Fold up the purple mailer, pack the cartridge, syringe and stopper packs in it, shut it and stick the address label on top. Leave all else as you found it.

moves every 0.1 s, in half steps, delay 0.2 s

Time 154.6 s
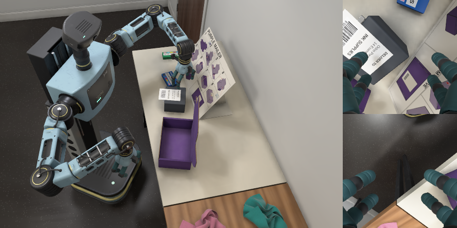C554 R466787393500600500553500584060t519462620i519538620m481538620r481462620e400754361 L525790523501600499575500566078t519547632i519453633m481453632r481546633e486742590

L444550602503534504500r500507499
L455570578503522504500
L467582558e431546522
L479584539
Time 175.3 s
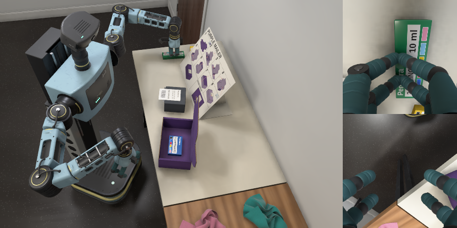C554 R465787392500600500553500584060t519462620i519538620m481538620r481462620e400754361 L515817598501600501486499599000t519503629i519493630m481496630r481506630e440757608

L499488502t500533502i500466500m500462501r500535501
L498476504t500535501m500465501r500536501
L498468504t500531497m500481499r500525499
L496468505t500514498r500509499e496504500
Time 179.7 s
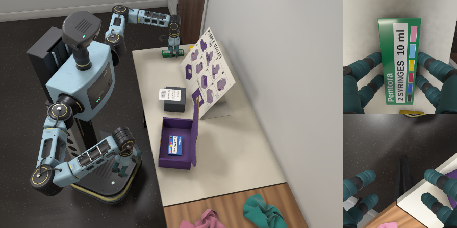C554 R466787393499600500553500584060t519462620i519538620m481538620r481462620e400754361 L515820607501600500487500599043t519529632i519470631m481470631r481530631e438758608

Li500524493m500524493
hold
L498494499
L498488499
L498470495
L496444489
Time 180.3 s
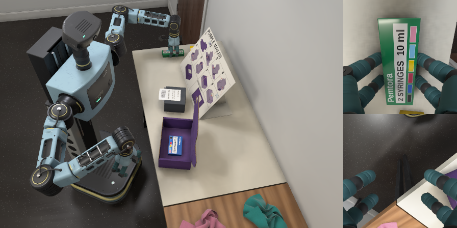C554 R466787393499600500553500584060t519462620i519538620m481538620r481462620e400754361 L515820607501600500487500599039t519527630i519472631m481472631r481527631e438758608

L496418480
L494396471500498500500
L493394450500494500500e513498500
L489406426499484502500e518504500
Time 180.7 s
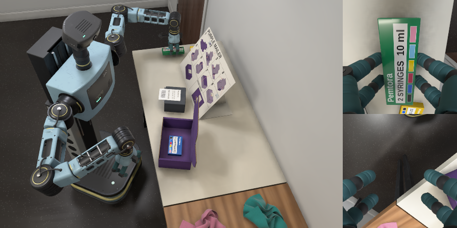C554 R466787393499600500553500584060t519462620i519538620m481538620r481462620e400754361 L515813605501600500487500599039t519527630i519472631m481472631r481527631e438757608

L487432398499474502500
L485456375499464502500
L487474358500458500500
L489484348499454502500
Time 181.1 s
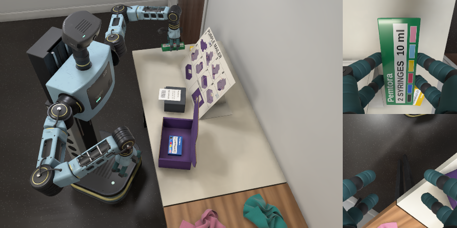C554 R466787393499600500553500584060t519462620i519538620m481538620r481462620e400754361 L514797595501600500479500598039t519527630i519472631m481472631r481527631e439757608

L498490343499452502500
L507494343497452501500
L514496342497452501500
L518496344497452501500
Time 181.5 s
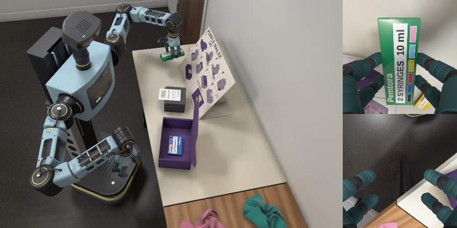C554 R466787393499600500553500584060t519462620i519538620m481538620r481462620e400754361 L513794571501600501456499590039t519527630i519472631m481472631r481527631e448755608

L518496344498452499500
L518498344498450499500
L519498342496450498500
L519496342496452498500e621476408
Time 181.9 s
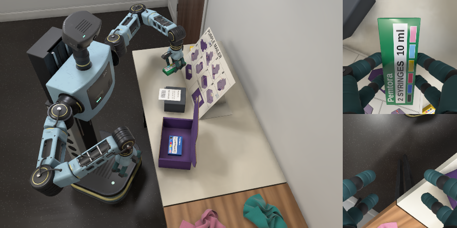C554 R466787393499600500553500584060t519462620i519538620m481538620r481462620e400754361 L516793546500600502433499575039t519527630i519472631m481472631r481527631e467752603

L517498342496452498500e613474397
L514498342498452499500
L507500343498452499500
L501502343498452499500
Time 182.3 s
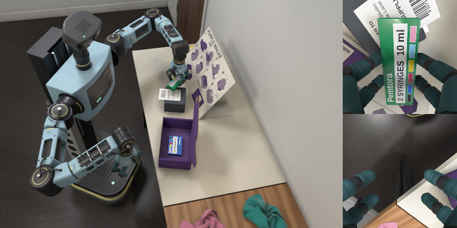C554 R466787393499600500553500584060t519462620i519538620m481538620r481462620e400754361 L520793517500600501414499551039t519527630i519472631m481472631r481527631e492747584

L494504344496452498500e565482367
L490504342496452498500
L488504343496458498500
L488504343497466496500
